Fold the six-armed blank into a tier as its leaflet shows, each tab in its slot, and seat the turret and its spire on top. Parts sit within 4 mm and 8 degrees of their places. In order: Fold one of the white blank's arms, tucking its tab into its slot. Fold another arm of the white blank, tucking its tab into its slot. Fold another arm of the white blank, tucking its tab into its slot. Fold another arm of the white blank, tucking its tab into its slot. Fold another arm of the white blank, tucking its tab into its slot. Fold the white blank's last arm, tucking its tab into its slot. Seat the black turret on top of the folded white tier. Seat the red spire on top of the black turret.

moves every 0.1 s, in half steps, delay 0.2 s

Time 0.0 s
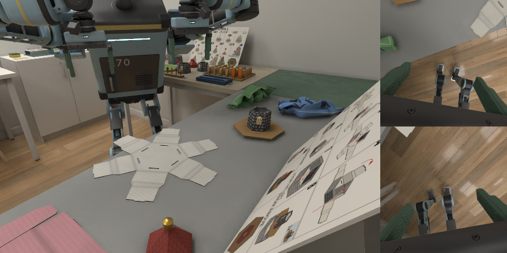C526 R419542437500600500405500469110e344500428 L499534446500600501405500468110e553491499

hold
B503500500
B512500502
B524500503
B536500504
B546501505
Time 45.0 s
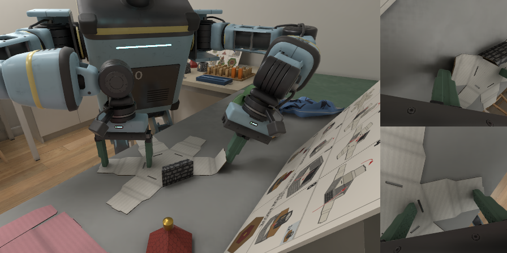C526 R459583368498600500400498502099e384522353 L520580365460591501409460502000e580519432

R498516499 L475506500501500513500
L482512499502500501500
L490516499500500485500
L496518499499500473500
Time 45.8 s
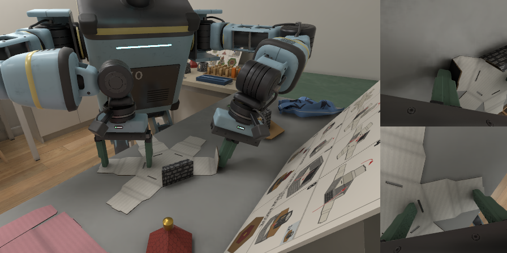C526 R459583368498600500400498502099e384523353 L516584366472596500404472502000e576517427

hold
hold
hold
L498492499
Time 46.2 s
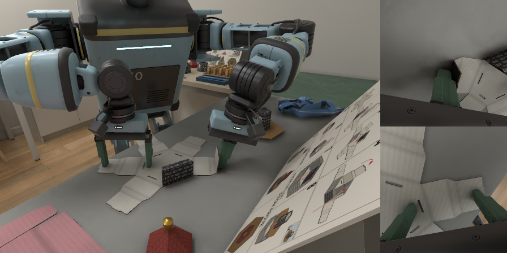C526 R458583368498600500400498502099e384523353 L516584366475597500403475502000e575516426

L496480499501500504500
L488466499499500510500
L482460499500500516500
L473462499500500523500
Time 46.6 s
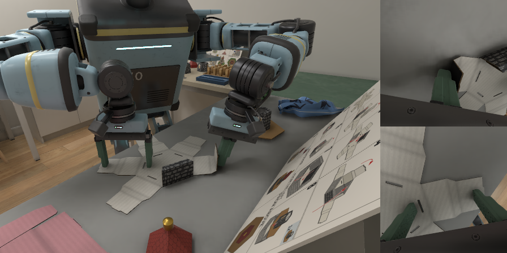C526 R459583368498600500400498502099e384523353 L515582366474597501404474502000e575516426

L467470499501500525500
L459484499501500521500
L457498499501500513500e490504489
L467514499500500500500
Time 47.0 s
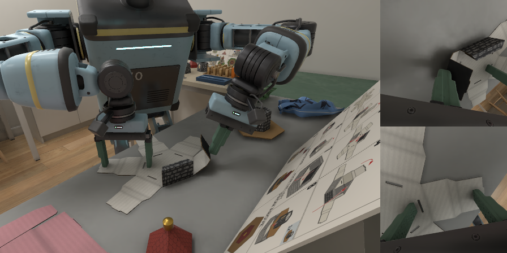C526 R459583368498600500400498502099e384523353 L510573366459591501409459502000e577517428

L482534499501500490500
L496536499500500484500
L509526498500500484500
hold
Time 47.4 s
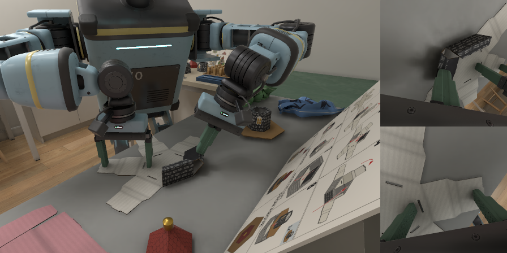C526 R459583368498600500400498502099e384523353 L503575366458591501409458502000e574517425

L498514499501502498500
L494510498
hold
hold
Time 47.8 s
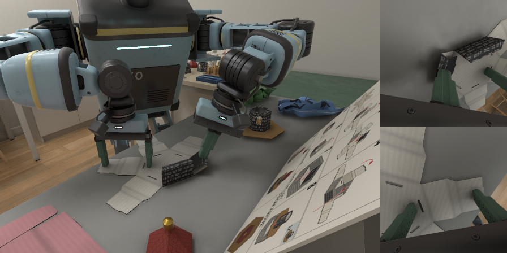C526 R459583368498600500400498502098e384523353 L505577366465594500406465502000e573516424

hold
R500516500 L505510497501500496539
R502516501 L515514498500500494500
L517510498500500500500
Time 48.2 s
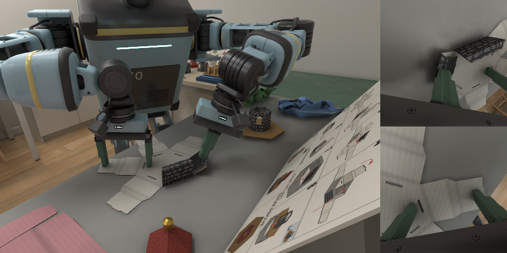C526 R459583368498600500400498502099e384523353 L505577366466594501406466502000e573516424

L513506499500500508500
L502504499500500516500
L492506498501500519500
L484506498502500517500
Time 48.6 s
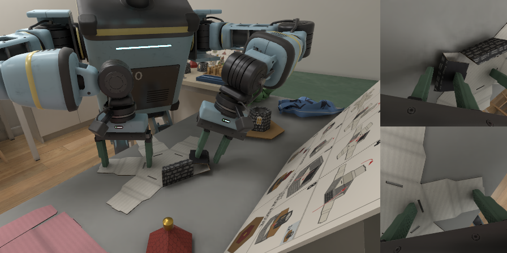C526 R459583368498600500400498502098e384523353 L507579366466594501406466502039e574517425

L478502498499500512491
L475494500499500498500
L475488500500500484500e478466475
L482492499500500475500
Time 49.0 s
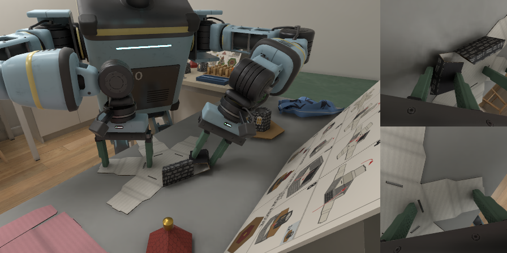C526 R459583368498600500400498502098e384523353 L504580366455589501411455502032e575521427

L488496499500500471500
L492502500500500469500
L492504498498500468500
L492508498498500468500
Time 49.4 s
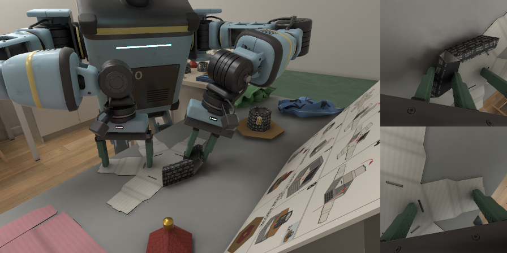C526 R459583368498600500400498502098e384523353 L500578366470595500405470502030e570514421

L492512498500500471500
L494516498501500480500
L496518499501500490500e479496486
L500518500e489498493
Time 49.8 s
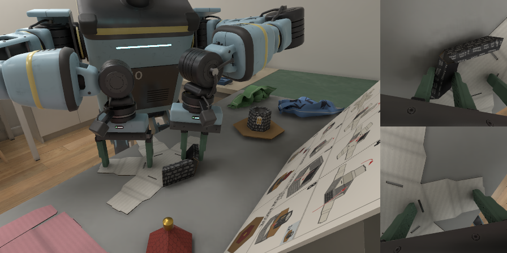C526 R459583368498600500400498502099e384523353 L498579366494600500400494502030e561508414

L501512498501500498500
L501506498
hold
hold
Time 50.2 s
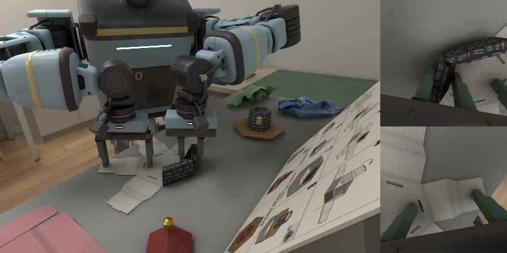C526 R459583368498600500400498502099e384523353 L498582366498600500400498502030e557507412

L502502499500500500490
hold
L501502498500500500496
hold
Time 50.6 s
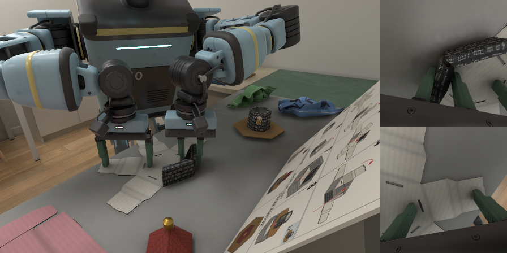C526 R459583368498600500400498502099e384523353 L498582366499600500400499502022e557508412

L501502498500500500493
hold
L498504499
L498510499
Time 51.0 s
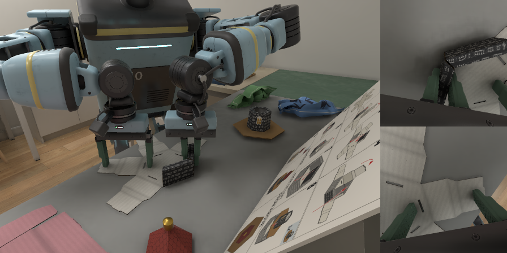C526 R459583368498600500400498502099e384523353 L498582366499600500400499502015e557508412

L498516499500500500500
L498520499
L498520499
L498518499
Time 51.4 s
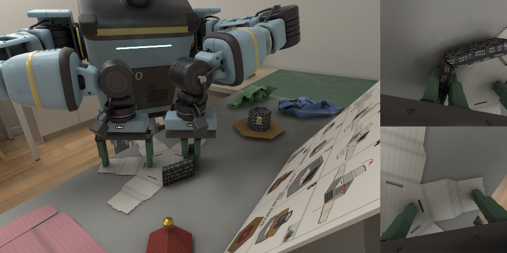C526 R459583368498600500400498502099e384523353 L498583366500600500400500502015e557508412

hold
hold
R499504502 L500506500
R501494504 L503500505
R505492520e519488497 L507498520
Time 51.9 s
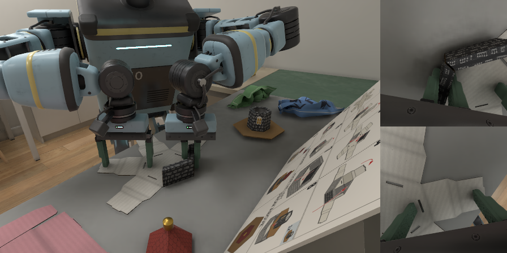C526 R459583368498600500400498502099e384523353 L498584366500600499400500502015e557509412

R509494536499502502500 L509498536501502498500
R508496539499512502500 L506500522501512498500
R504498532499524502500 L502500501500524500500
R504500530500532500500 L496500484500534500500
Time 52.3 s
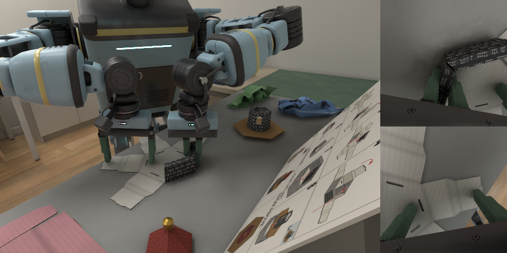C526 R460582372496600500400496503100e387521352 L499584370500600500400500502014e560508413

R508500533500538500500 L496500478500540500500
R510500534500542500500 L493500480500544500500e484500490
R512500532502542501500 L493500480500544500500
R514502531502540501500 L491500481501540498500
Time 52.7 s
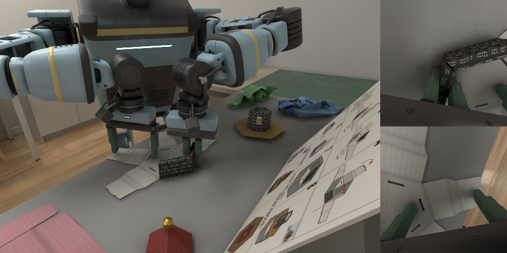C526 R461581380496600501404496526100e391522352 L499584368500600500404500526014e559509413

R514504526500534500500 L490502483501536498500
R512506518500526500500 L491500487500528500500
R509510513501518498500 L494500492500518500525
R505510505
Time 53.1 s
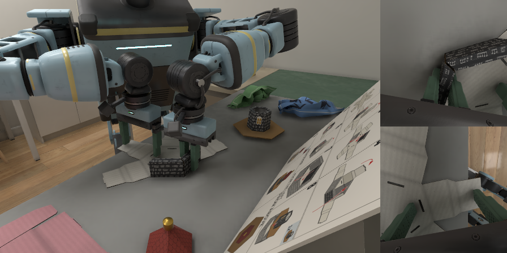C526 R464582386496600502416495553100e396524352 L497584364500600500416500555014e555510410

R499508502500502500500
R499508502
hold
L501500498
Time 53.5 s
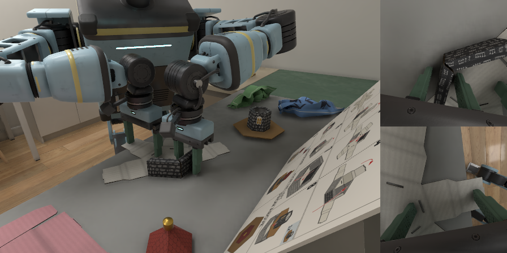C526 R465583388498600502421497561100e397525352 L496584363500600500421500562039e554510410

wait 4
L500500500
hold
hold
R498498501 L500480500
R498490501503498503500 L502458501
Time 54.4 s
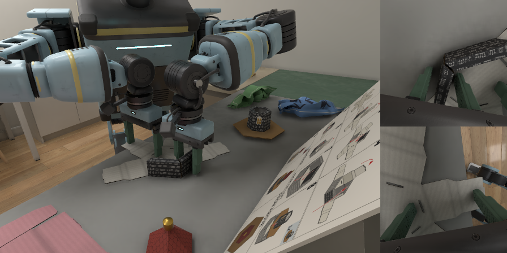C526 R465583388498600501421497561100e397525352 L496584363500600500421500561039e554510410

R500488500501496502500 L505446503500494500500e510464511
R499492498502492501500 L511448505500488500500
R493496486500478500500 L529458501500476500500
R486500474500464500500 L547474502500462500461
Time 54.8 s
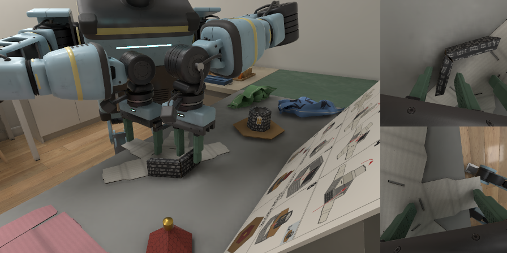C526 R465581388497600502420496560100e397524352 L497576363500600500420500560039e555506411

R481500462500450500500 L569490512500450500500
R481500454500438500500e469486500 L583508529502440501500e559494549
R487500447500434500500 L586522548499434502500e570498562
R494500445500434500500 L582528566499434502500e572502571
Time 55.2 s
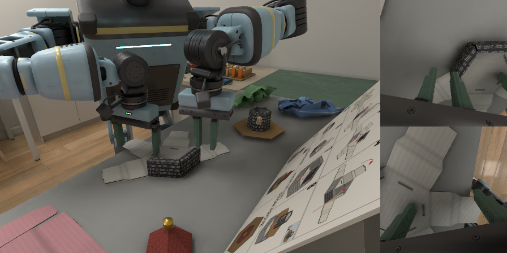C526 R462581383496600502407496537100e393523352 L507570364500600500407500536024e563502416

R499500448499436502500 L564534579500438500500
R504502454499442502500 L542536582500442500500
R505506464500454500500 L522538572502454501500
R507508473500468500500 L508534554502468501500
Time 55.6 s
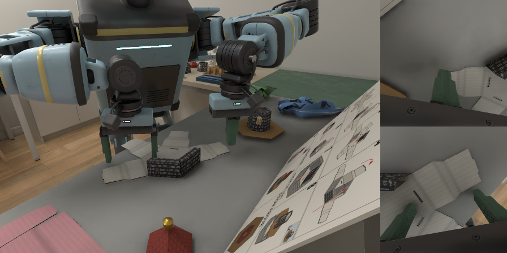C526 R461581370495600499402495482100e388521352 L525577380500600499402500482000e578502431

R504512485498482499500 L499530529500482500500
R502512494498492499500 L497524512500492500500
R501508498500498500500 L497514503
hold
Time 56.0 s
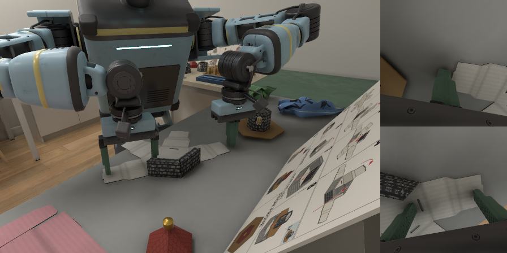C526 R462582365496600498408496462100e388521352 L527584390500600499408500461000e583506438

hold
R500502500 L493502496503502495500
R502500501 L487502494505502491500
R502508501 L489502493
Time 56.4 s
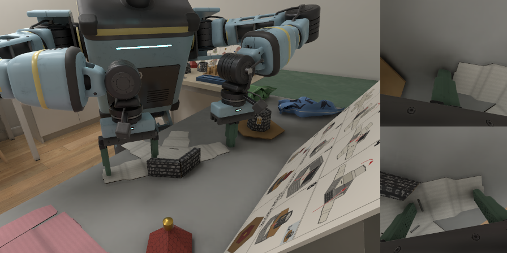C526 R462583365497600499408497461099e388522352 L526585391500600500408500461000e583507438

R500516500 L493502496501500498500
R498516499 L495500497
L495496497499500502500
L493488496497500512500e510494517
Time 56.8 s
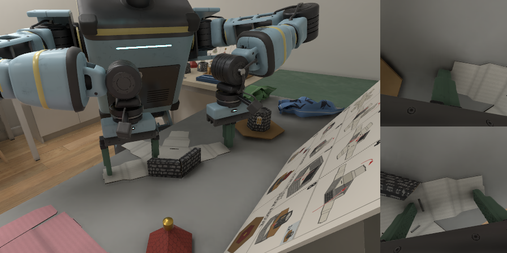C526 R463583365498600499408497461099e388522352 L525584390505600502408506461000e580506434

L491480495492502523500
L487476494487502532500
L485478494484502535500
L485484494484502535500
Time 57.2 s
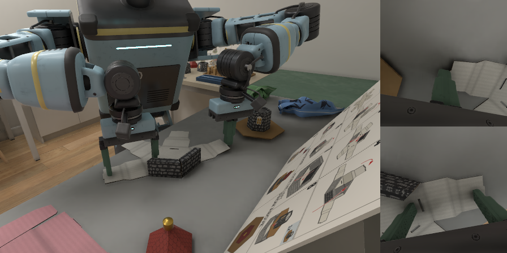C526 R463583365498600499408498461099e388522352 L524582390495600498408494461000e583505438

L483490493486502536500
L480500490488502530500
L480508490490500522500
L488508493494500513500
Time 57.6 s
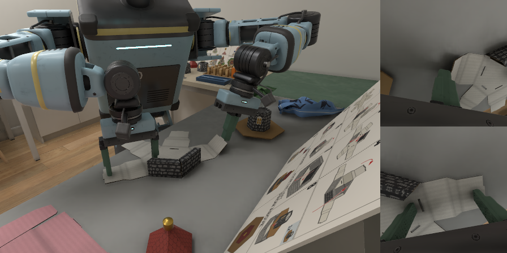C526 R463583365498600499408498461099e387522352 L522578389470595487413467463000e590510450

hold
hold
hold
L487502494498500508500e499502498
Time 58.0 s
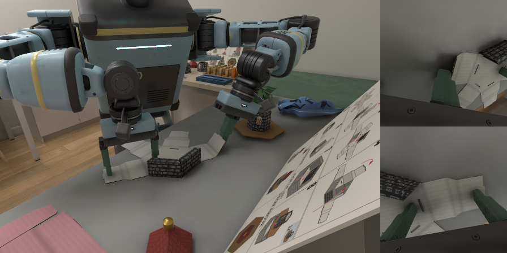C526 R463583365498600499408498461099e387522352 L519580387463591484416459465000e591514452

R498516499 L476506489497500512500e498508493
L480512490500500500500e493498480
L491516494506500487500
L495516495511500476500
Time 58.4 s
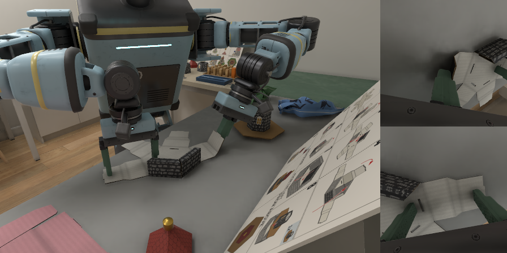C526 R463583365498600499408498461099e388522352 L516580386459589483418455465000e591515452

L495516495512500470500
L495504495507500481500
L493492496
L486474492498500508500
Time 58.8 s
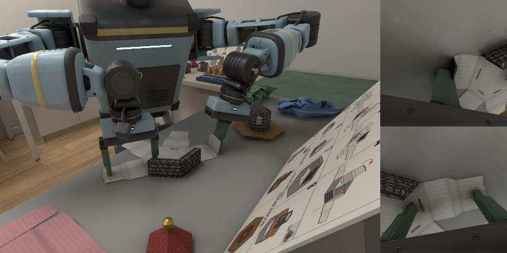C526 R463583365498600499408498461099e388522352 L516582386476596489411474463000e586511442

L478460490493500517500
L469460485489502524500
L467470485491500527500
L463484484492500521500e499506498
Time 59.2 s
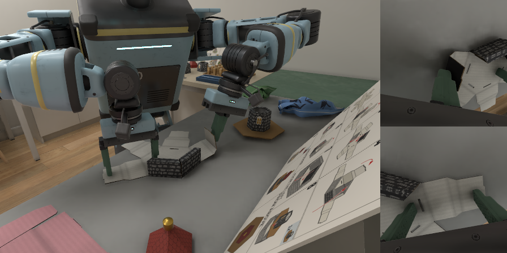C526 R463583365498600499408498461099e387522352 L513576385469594486413467464000e586509442

L460498481495500511500
L469514485500500500500
L484532491505500491500
L497534497508500486500
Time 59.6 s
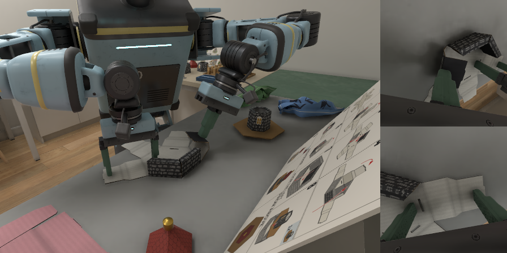C526 R463583365498600499408498461099e387522352 L505572382459589482418455466000e586510442

L510524503508500486539
L519516507506500487500
L525512509505500489500
L521506506501500498500
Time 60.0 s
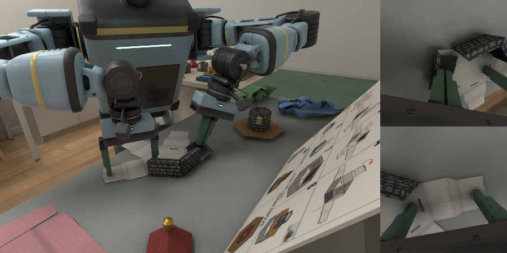C526 R463583365499600499408498461099e387522352 L504577381466593486414464464001e582510436

L512502501496500507500
L501504498494500515500
L491506495493500519500
L486504492494500515500e504514507
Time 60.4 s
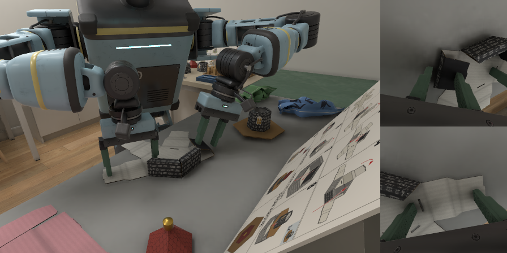C526 R463583365499600499408498461099e387522352 L508579383467593486414464464039e584511438

L480502490495500509491e497504495
L478494488501500498500e484488475
L478488490506500485500
L482492491511500476500
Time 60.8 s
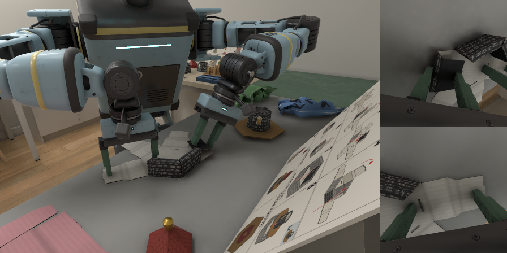C526 R463583365498600499408498461099e387522352 L504579381459589482418455465032e585514440

L488498492512500472500
L491500494512500470500
L491504494512500470500
L491508494512500472500
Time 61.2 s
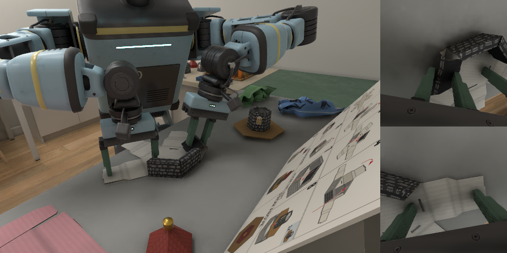C526 R463583365498600499408498461099e388522352 L501577380473596488412470463030e578508430

L493512496511500474500
L497516497509500482500e461490469
L499520498505500489500e478498482
L501516498e488500491
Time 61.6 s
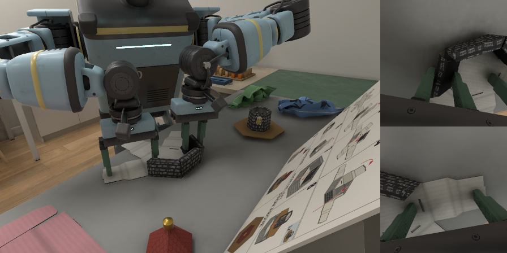C526 R463583365499600499408498461099e387522352 L499579379495600498408495461030e566503419

L501512498501500498500
L501508498
hold
hold
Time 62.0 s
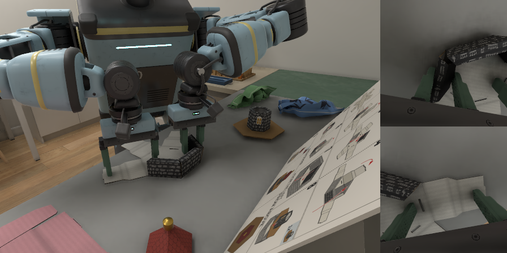C526 R463583365499600499408498461099e387522352 L499582379499600499408499461030e563503416

L501502498500500500490
hold
hold
L502504499501500498497
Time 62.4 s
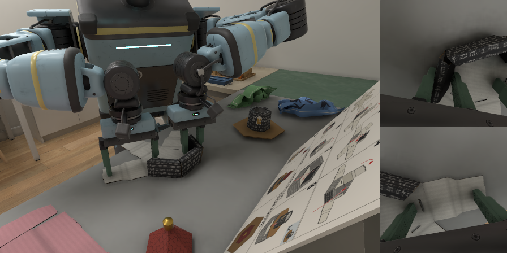C526 R463583365499600499408498461099e387522352 L499582379499600499408499461029e563503416

hold
hold
L504504501502500501490
hold
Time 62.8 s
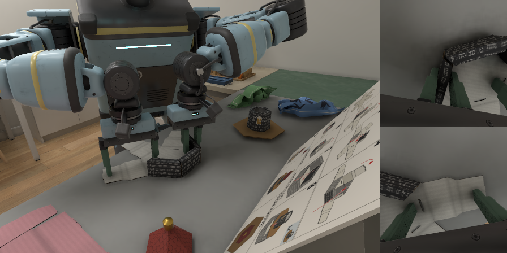C526 R463583365499600499408498461099e387522352 L498582379499600499408499461020e562503416

L501504498
L501510498501500498500
L501518498
L501522498501500498507
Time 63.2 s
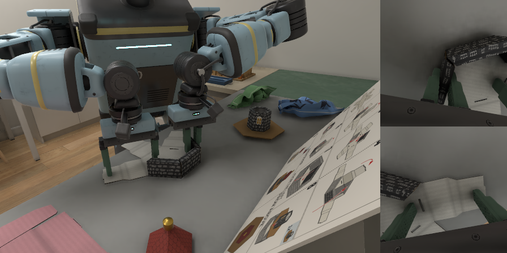C526 R463583365499600499408498461099e387522352 L499582379499600500408499461014e563503416

L500524500
L500518500
hold
hold
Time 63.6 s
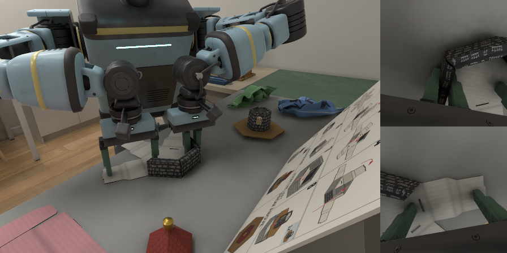C526 R463583365499600499408498461099e387522352 L499584379500600499408500461015e562504416

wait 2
R500504500 L502504499
R499496504498504506500 L503498497502504501500
R496492515499520504500 L506496487502522501500
R490492530499540504500 L506498479500540500500
R490496545499556502500e504496499 L504500470500556500500
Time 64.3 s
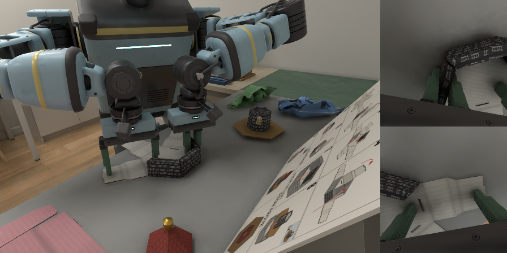C526 R463583365497600499407497462100e388522352 L499584378500600500407500462014e562504416

R494500554500566500500 L502500463500566500500
R499500556500570500500 L496500460498572499500e483504487
R508500554500570500500 L492500461498572499500e476502483
R516500550500566500500 L489500464501568498500
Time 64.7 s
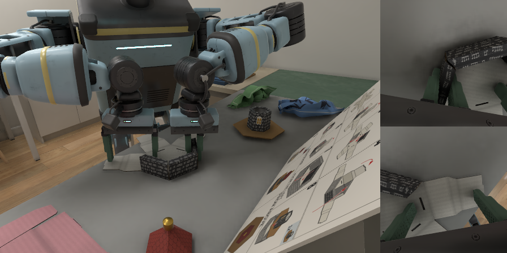C526 R461582374496600500400496501100e389521352 L500584372499600501400499501014e561506414

R517502544502558501500 L486500469501560498500
R514508533502544501500 L487500478498546499500
R511510520500530500500 L491500487498532499525
R508510510500514500500 L495500495500516500500
